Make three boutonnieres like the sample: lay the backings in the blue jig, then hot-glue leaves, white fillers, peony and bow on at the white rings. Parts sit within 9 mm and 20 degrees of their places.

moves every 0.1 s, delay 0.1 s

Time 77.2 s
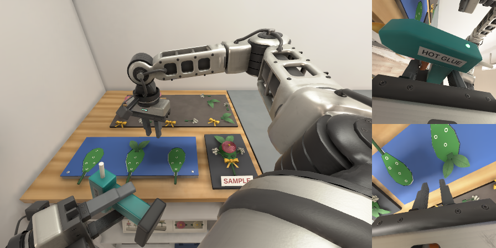C540 R476589343500600500405500532025e548527344 L477575287576516563515401507053e442604192 E454540

R554500530500529499500 L543498543502511501500e511491555
R554501530500529499500 L542498543502511501500e512487554
R553501531500529500500 L542498543503511501500e503480553
R553500531500529500500 L541499542503511502500e501475551
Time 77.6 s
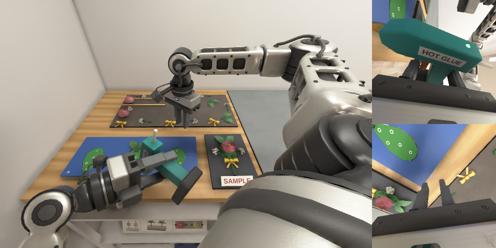C540 R499589356500600500427500569025e569529338 L495574306585517550518402502053e446601216 E454540

R554500531500529499500 L538501539502510501500e500472547
R554500531500529499500 L529508530501507501500e498476535
R553500531500529500500 L518516521501504501500e499484521
R552500529500528500500 L508516510
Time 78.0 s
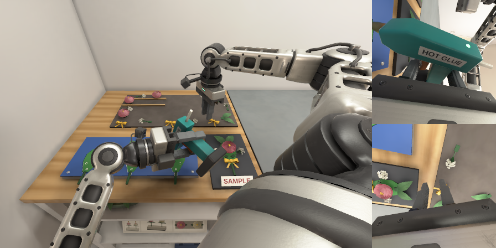C540 R521589369500600499463500593025e582531330 L511576322591517537520402496053e446590235 E454540

R548501527500526499500 L502510503
R537501521501519499500 L500505500
R523500514501512500500
R511499506500506500500
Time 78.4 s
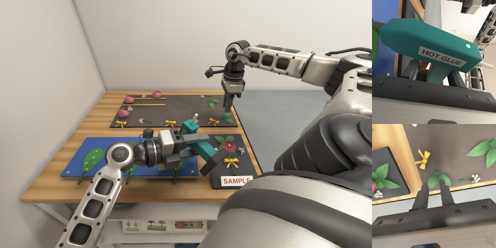C540 R541589381500600500499500600025e587533325 L513581324592517536521402495053e446589236 E454540

hold
R499500500
hold
hold
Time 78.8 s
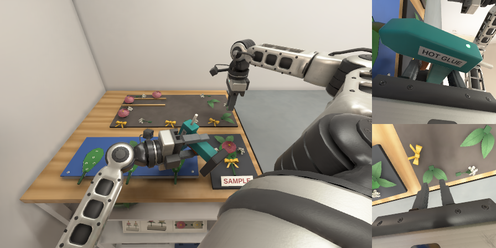C540 R544589383500600499504501600025e588533325 L513581325592518536521402495053e447589236 E454540

hold
R492502500 L500499500500500500490
R485506500501499499500
R481515500
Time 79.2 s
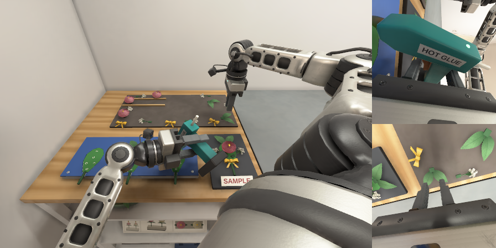C540 R542590383500600500504500600025e587532326 L513581325592518536521402495048e446589236 E454540

R483522500500498500500
R490525500 L500500500500501500494
R496524500
R500518499
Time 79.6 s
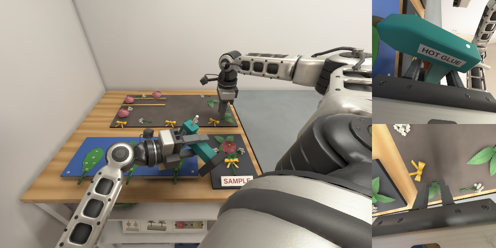C540 R536599382500600500502500600025e583532329 L513581325592518535521402495047e447589237 E454540

R500510500 L500499500
R500504500
hold
R500500500500500500486 L500500500500500500510
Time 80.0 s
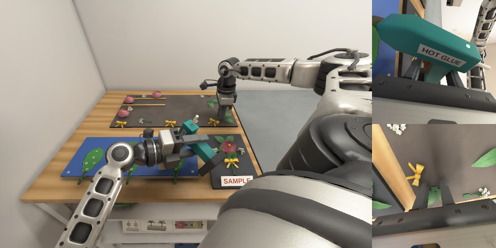C540 R536603383500600500502500600025e583533330 L513581325592518535521402495047e447588237 E454540

L500500500500500500505
hold
hold
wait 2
R500489500 L500489500
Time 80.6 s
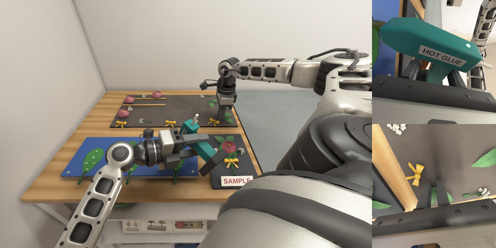C540 R536603383500600500502500600014e582533330 L513581325592518535521402495053e447588237 E454540

R499476499 L498480500500499499500e490494504
R490466497501495500500 L491479497501498498500e482495499
R478465494500487500500 L480487493502496497500e480503489
R462476489500476500500 L465493485503494493500
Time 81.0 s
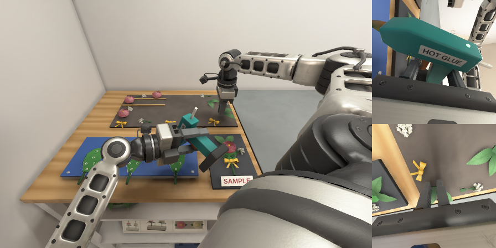C540 R535595382500600500499500600014e583532329 L511575324592516537520402495053e442587237 E454540

R451491482500468499500 L453496478504491490500e488525458
R447499475500463499500 L448499472505490489500e492527449
R450500470500462500500 L450499467505489490500e494524445
R456500465499462500500 L454500462502489493500
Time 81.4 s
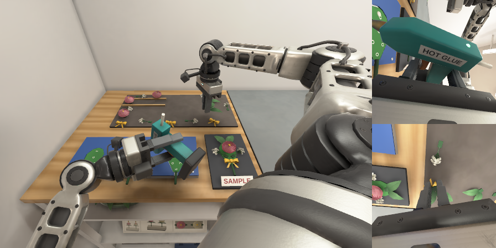C540 R513588373501600501451500587014e574530335 L491573314587501550507401490053e436598215 E454540

R462500460499461500500e483495508 L458501457498489497500
R467501455500461500500e487494506 L462503453493490501500
R472500451500462500500 L466505449490490503500
R478500447500463500500 L472505446489490504500
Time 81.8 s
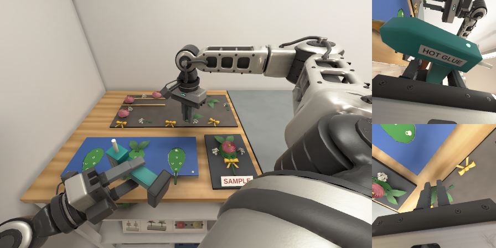C540 R498589355501600501411500546014e567528339 L474574295578502563506400496053e429600190 E454540

R484500446499465500500 L477504447489491505500
R491500456499473500500 L485503457492493504500
R495500470499482500500 L491502471495496502500
R498501486500491500500 L496502486497498501500
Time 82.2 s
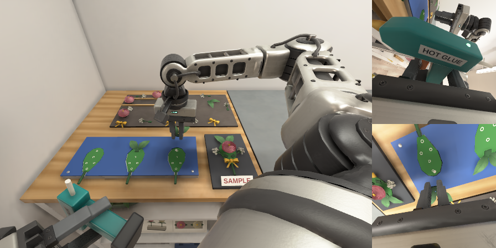C540 R492588337501600501400501506014e564528340 L466575276569515571511401510053e425595171 E454540

hold
R500500500
R500500500499501500500
L500499500
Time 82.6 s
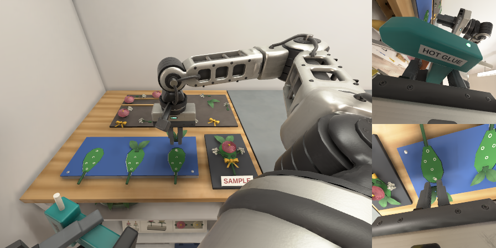C540 R492589333501600501400501497014e563528340 L465576273568517571511401513053e424593166 E454540

R500501500
R500505500
R500510500500500501500
R500516499
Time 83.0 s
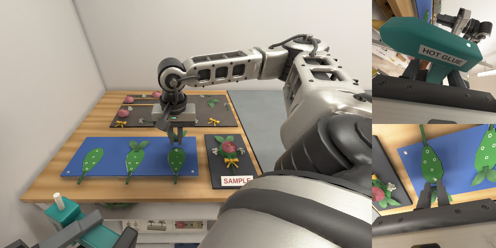C540 R492590333501600500400501498014e563529340 L465576273568517571511401513053e424593166 E454540

R500521499
R500521500
R500518500
R500512500
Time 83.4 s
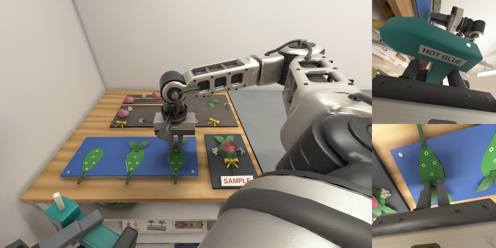C540 R492598333500600500400500498014e562531341 L465576273568517571511401513053e424593166 E454540

R500507500
R500503500
R500501500499501500508
hold
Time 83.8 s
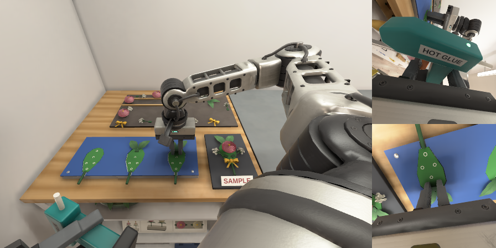C540 R492601333500600500400500498014e562532341 L465576273568517571511401513053e424593166 E454540

R501501500500500500500
hold
hold
R501490500 L498499510501499501500
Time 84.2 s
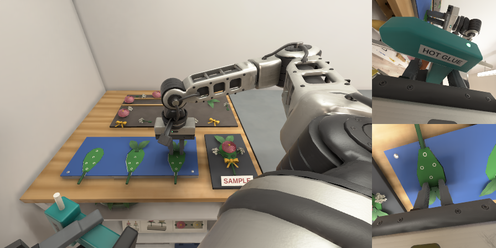C540 R492601333500600500400500498021e562532341 L465576273568517571511401513053e424593166 E454540

R501478501500501500500e504491498 L494499523501497501500
R504471508499507500500 L490499541501494501500
R509472518498515500500 L486498555501492502500
R517482534497527501500 L485498564502491503500e502509558
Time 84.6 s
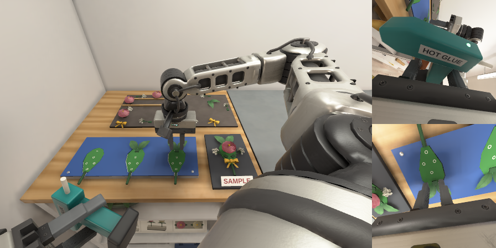C540 R492594334500600499400500502022e564530340 L462576282565517574512401512053e424595175 E454540

R524494546495538501504 L484498567502491503500e504505558
R528500553495544502500 L484498567502491503500e505499556
R528500555496546503500 L482497566502490503500e506494554
R528500556496547504500 L483497566502490503500
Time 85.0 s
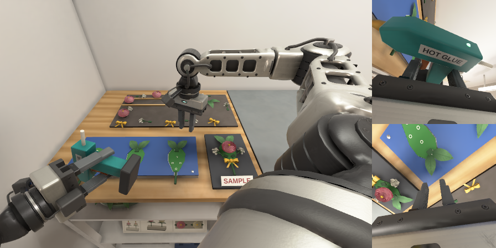C540 R503589355495600494418500558026e575530335 L455575313553518583515402511053e426596205 E454540

R528500556497547504500 L484499563502490503500
R528500557498546504500 L487507551501492503500
R527500558499546505500 L490516536501494502500
R528500558500546505500 L493516519
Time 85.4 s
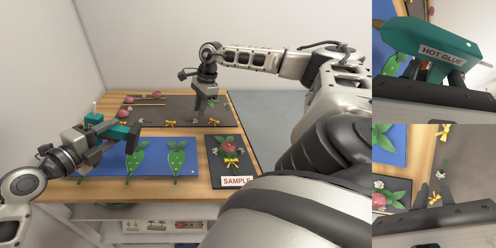C540 R513589376486599495466500594026e577531333 L449576335543518589518402511053e427592219 E454540

R528500558501546505500 L497512506
R527499557501546505500 L499506500
R525499554502543504500e484497508
R520500542503532503500e485496508 Le503501500
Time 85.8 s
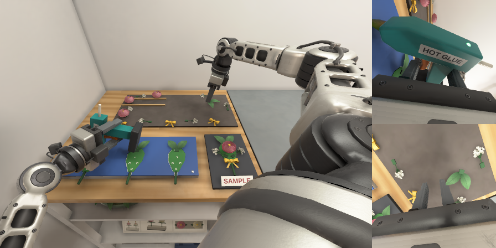C540 R525589400479597507533501594026e574531335 L447581340540517590518402511053e429592222 E454540

R513500528503521502500
R506499514502510501500
hold
R499500500500500499500
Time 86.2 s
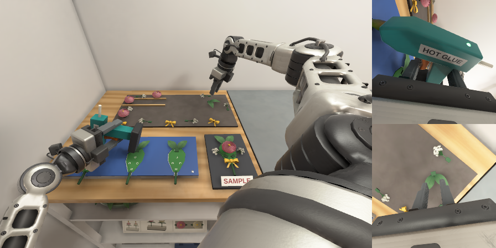C540 R531589414479596516564501577026e569530338 L447581340540517590518402511053e430592222 E454540

hold
hold
R494505504500499500500 L500499500500500500490
R488512508500498500500
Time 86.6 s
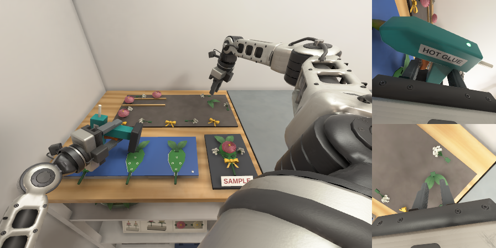C540 R531589414480597516564500577026e569530338 L447581340540517590518402511053e430592222 E454540

R485520510500498500500
R487524510501498500500
R492523506 L500500500501500500494
R497519502
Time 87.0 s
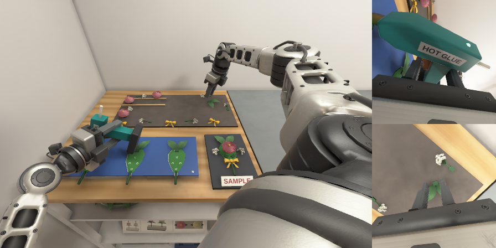C540 R525598418480597516562500579026e559534342 L447581340540517590518402511047e430592222 E454540

R500512501 L500500499500500500500
R500507500
R499504500
hold
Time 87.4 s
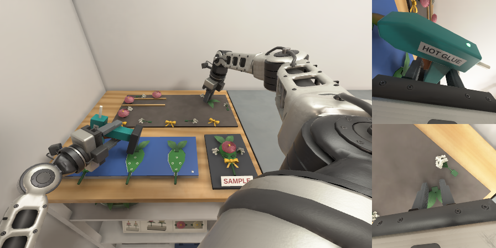C540 R525602418480597516562500579026e558535342 L447581340540517590518402510047e430592221 E454540

R500500500
R500500500500500500485 L500500500500500500510
L500500500500500500505
L500499500
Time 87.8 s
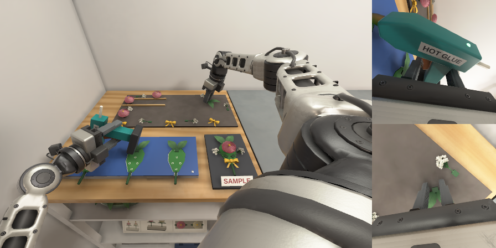C540 R525603418479597516562500579013e558535342 L447581340540517590518402511058e430592221 E454540

hold
hold
hold
R500488500 L500489500
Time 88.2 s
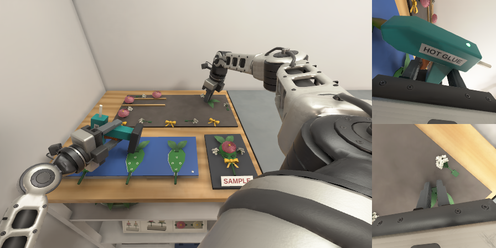C540 R525603418479597516562500579014e558535342 L447581340540517590518402511053e430592222 E454540

R499476499 L501480499
R491467496500496500500 L503479490500501500500
R482467493500491500500 L505487477499503499500
R465477486500483500500 L509494458499506498500
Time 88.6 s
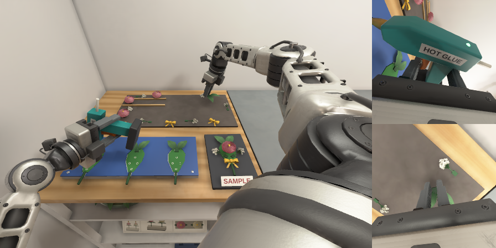C540 R521591417478596515557500582014e559531341 L448574336542518589518402511053e427592220 E454540

R452491480500476500500 L514499443499508497500
R445498476500472500500 L516502435498509497500e495513450
R445500473500472500500 L517502433498510497500e496510447
R446500471500472500500 L518502432498510497500e496505445
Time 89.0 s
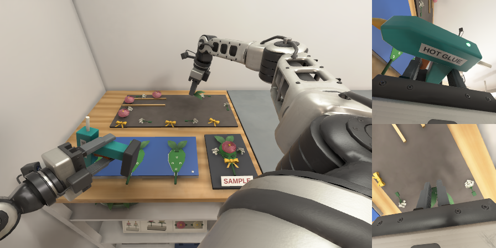C540 R502588408475597507527500596014e555530343 L454574313551518584516402511053e425596205 E454540

R447500469500471500500 L517502431498510497500e496500442
R448500468500471500500 L517501432498510497500
R450500466500471500500e473497503 L516501436498510497500
R452500465500472500500 L513501451499508497500
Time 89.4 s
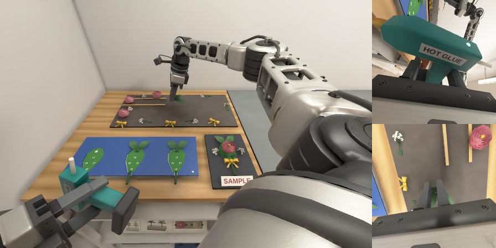C540 R477588393475597495479500598014e542530345 L462575281564518574513402513053e424595175 E454540

R454500464500472500500 L509501468499505498500
R455501462500471500500 L504500484
R456500460500471500500
R458499459500472500500
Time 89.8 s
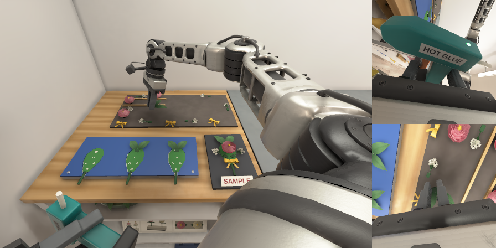C540 R460588379478597486445500583014e533530345 L464576273568518571512402513053e424593167 E454540

R460500458499472500500
R462501456499471500500
R462500454500471500500
R464500453500472500500
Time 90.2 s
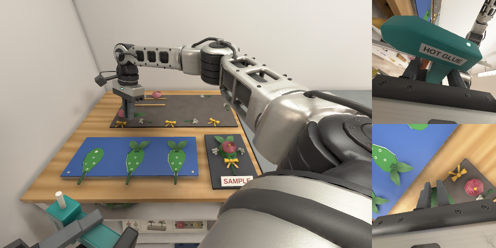C540 R444589360487597478415500553014e519531343 L464576273568518571512402513053e424593167 E454540

R465500452500472500500e464498486
R468500452500472501500e464497484 Le501502501
R471499453500474501500
R479500464500481500500
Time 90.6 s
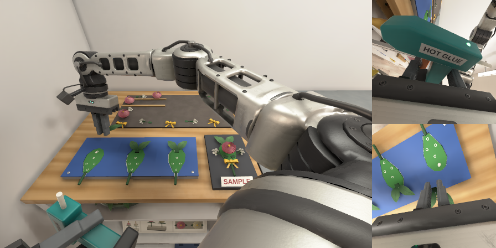C540 R429589339496597474401500514014e503530337 L465576273568518571512402513053e424592167 E454540

R486499476500487500500
R493500489
R498500496500498500500
hold
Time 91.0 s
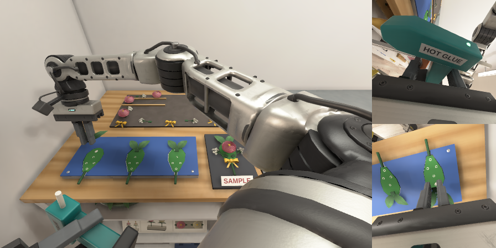C540 R424588330500597474400500498014e495530332 L464575273568518571512402513053e424593167 E454540

hold
R500505501
R500511502
R500517502500501500500
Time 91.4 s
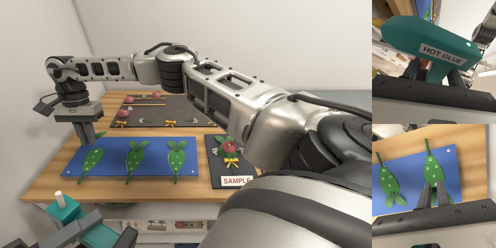C540 R424590331501597474400500498014e495531332 L464575273568518571512402513053e424593167 E454540

R500521502
R501521501
R500517500
R500512500
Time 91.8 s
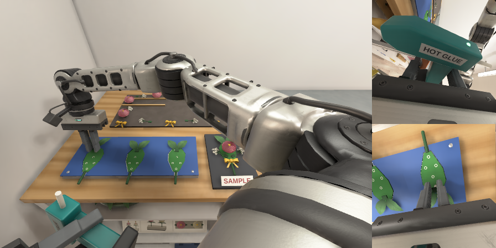C540 R424598331500597474400500498014e495535332 L464575273568518571512402513053e424593167 E454540

R500508500
hold
R500501500500500500508
L500500500
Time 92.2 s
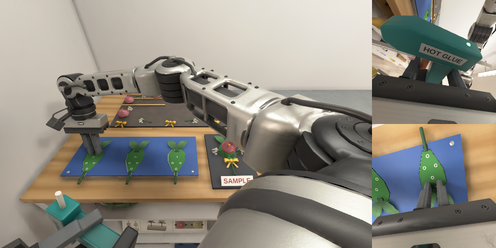C540 R424600331500597474400500498014e494537331 L464575273568518571512402513053e424593167 E454540

hold
hold
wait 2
R500490500 L503499510501504500500
R501478501500501500500 L507499522502508501500
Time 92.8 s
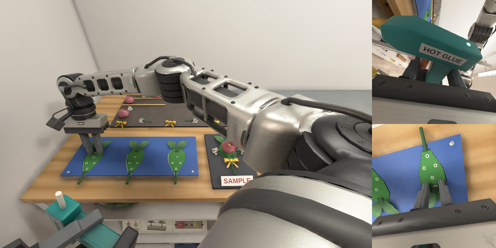C540 R424600331501597474400500498022e494537331 L465575273568518571512402513053e424593167 E454540

R505471507501507500500 L513498539503513502500
R512473515502516500500 L518497552504518502500
R521483527504529499500 L521496559505521503500
R529494538506540498500 L520498558505521503500
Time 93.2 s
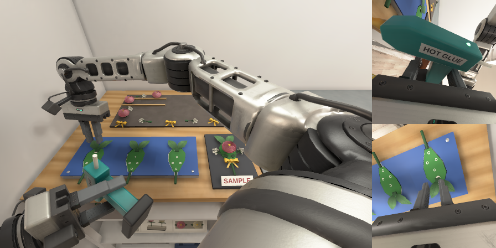C540 R428589336496597477401500515022e499531335 L471575291582516555517401504053e422596190 E454540

R535500543506546497500 L517505548504517503500
R536501545506548496500 L512514534503512502500
R537501544505548494500e529490508 L506516518502507501500
R537500544504548493500 L501513506
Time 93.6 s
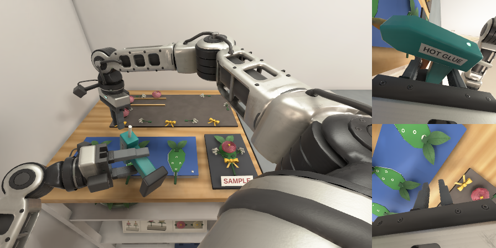C540 R442589354490599491432500573022e516527342 L477578309592517536520402495053e424590219 E454540

R538500543503547493500 L499506501
R536501540502545493500
R528501531501535494500 L500500500
R518500520501523496500
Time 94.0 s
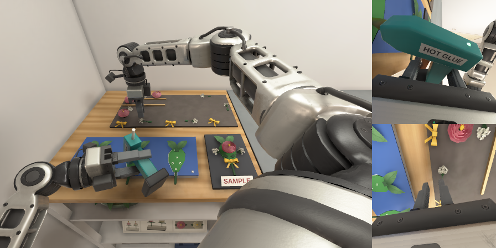C540 R457589372498600499492501600022e524525343 L477581310592517535520402494053e426590221 E454540

R509500509500511498500
hold
R500500500500500500500
hold
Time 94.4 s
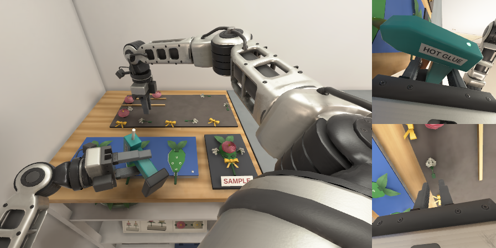C540 R461589375500600499507501600022e525525344 L477581310592517535520402494053e426591221 E454540

hold
hold
R500505499500501500500 L500499500500500500490
R500512499500502500500
R500520499500503500500
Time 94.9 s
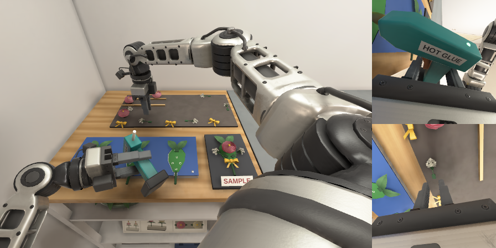C540 R461591375500600500508500600022e525525344 L477581310592517535520402494047e426590221 E454540

R500524499500503500500
R500523500 L500499500500500500495
R500519500
R500513500
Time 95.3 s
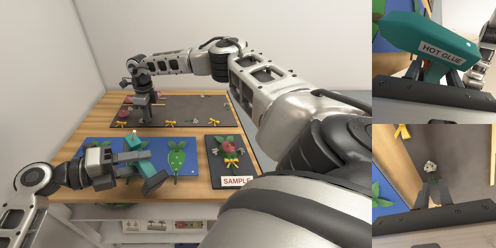C540 R461600375500600500511500599022e524530344 L477581310592517535520402495047e426590221 E454540

R500508500
R500504500
hold
hold
